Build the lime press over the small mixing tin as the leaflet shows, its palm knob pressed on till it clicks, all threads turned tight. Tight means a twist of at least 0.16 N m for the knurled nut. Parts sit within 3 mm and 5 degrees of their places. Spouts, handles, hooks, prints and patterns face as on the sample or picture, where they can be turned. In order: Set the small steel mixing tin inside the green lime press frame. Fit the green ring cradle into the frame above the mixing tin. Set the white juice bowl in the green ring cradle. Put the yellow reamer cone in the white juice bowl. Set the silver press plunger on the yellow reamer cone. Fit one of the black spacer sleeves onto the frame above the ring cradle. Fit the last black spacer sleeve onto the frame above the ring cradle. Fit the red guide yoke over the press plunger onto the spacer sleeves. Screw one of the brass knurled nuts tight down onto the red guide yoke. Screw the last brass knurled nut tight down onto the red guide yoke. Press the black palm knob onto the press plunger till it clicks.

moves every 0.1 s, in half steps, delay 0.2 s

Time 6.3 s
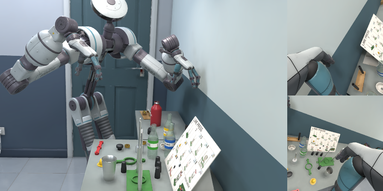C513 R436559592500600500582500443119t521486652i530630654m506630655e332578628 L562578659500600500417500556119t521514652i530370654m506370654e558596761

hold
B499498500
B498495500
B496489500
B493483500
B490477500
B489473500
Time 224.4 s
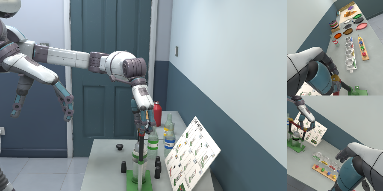C513 R433559442500600500600500505119t521486652i530630654m506630655e328578407 L503596522501600500456500590020t522462653i530423654m505422654e443552647

L502498499498518501500m500506498
hold
hold
L500498500500522500500
L500498500500544500500
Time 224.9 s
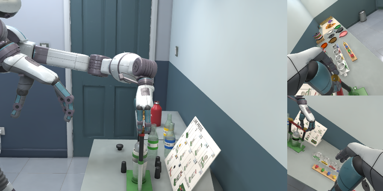C513 R433559442500600500600500505119t521486652i530630654m506630655e328578407 L503596523501600499485501599019t522462653i531423654m506422654e443556644

L502500499500556500500e505498449
L502498499500558500500
L500498500502558499500
L500500500501554502500
L500498500501536502500
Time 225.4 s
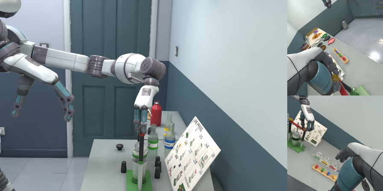C513 R433559442500600500600500505119t521486652i530630654m506630655e328578407 L504596523501600499520501598019t522462653i531423654m505422654e444556635

L499498498
L499498498502502499500
hold
Lt500486496i499509497m501505498
Lt500495499i500503499m500502499
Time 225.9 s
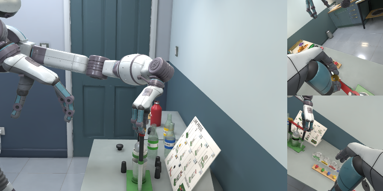C513 R433559442499600500600501505119t521486652i530630654m506630655e328578407 L504596523500600499544501590019t522462653i531423654m505422654e444555626

Lt500501500i500499500m500499500
hold
L500500500500496500500i500499500m500499500
L500500500500482500500t500500499i500499500m500499500
L499500498500464500500t500502500i500497500m500497500e498502546
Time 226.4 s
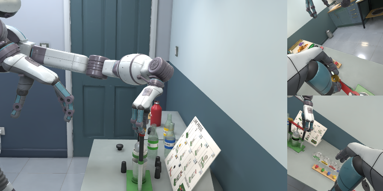C513 R433559442500600500600500505119t521486652i530630654m506630655e328578407 L504596523501600500544500590023t522464653i531422654m505421654e444555626

L499500498500442500500t500505500i500494500m500495500
L500498500500424500500t500505500i499494500
L499500498498418501500t500503500i499496500
L499498498497420500500t499500500e494480563
L500500497499424498500
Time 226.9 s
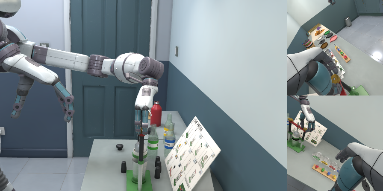C513 R433559442500600500600500505119t521486652i530630654m506630655e328578407 L504596523500600501500499600033t522469653i530416654m505416654e443555638

L500498497499424498500e498486531
L499502496499424498500
L500502497499420498500
L504496499499416498500
L503498498499418498500t500497500i500501500m500502500
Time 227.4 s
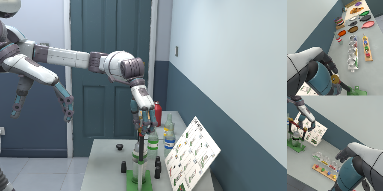C513 R433560442499600500600501505119t521486652i530630654m506630655e328578407 L503597522500600500437500577033t521469653i530415654m505416654e443552648

L503500498502432499500t500495500i500505500m500506500
L503500498502450499500t500495500i500508500m500505500e507490465
L503500500502472499500t500495500i500509500m500505500
Lt500501500i500505500m500505500
Lt501498500i500500499m501500500
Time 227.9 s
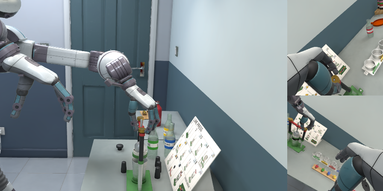C513 R433559442500600500600500505119t521486652i530630654m506630655e328578407 L504596522500600499404501530025t521466654i530421655m505420654e444550642

L501502502502506499500t502491498i500504499m501501499
L500502500502526499500t502482495i500509497m501503498
L498502501500546500500t502479494i500512497m500505498
L500500503500556500500m500505498
L501500502500560500500t501481495m500507498e495500528
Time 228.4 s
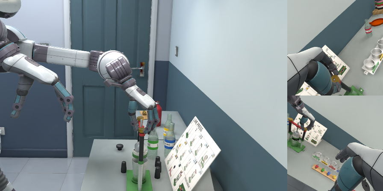C513 R433559442500600500600500505119t521486652i530630654m506630655e328578407 L504596522501600500408501539020t521464653i530424654m506422654e444549642

L501500502500560500500i499512496
L501500502498560501500
L501500502498560501500t500481494
L501500502498554501500
L500500500498534501500
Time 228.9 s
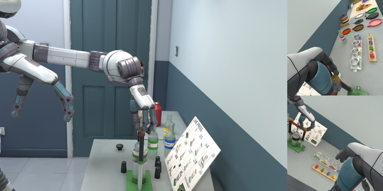C513 R433559442500600500600500505119t521486652i530630654m506630655e328578407 L504596522501600500439501580019t523463653i530424654m505423654e443550648

hold
hold
L500500500500504500500
L500500500500520500500t498481494m501505498
L500500500500538500500
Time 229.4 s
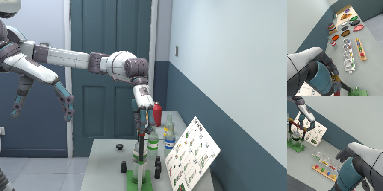C513 R433559442500600500600500505119t521486652i530630654m506630655e328578407 L504596522501600499457501590019t523463653i530424654m505423654e442553648

L500500500500548500500e502506476
L500500500500546500500
L500500500500530500500t497482494
hold
L500500500501504502500
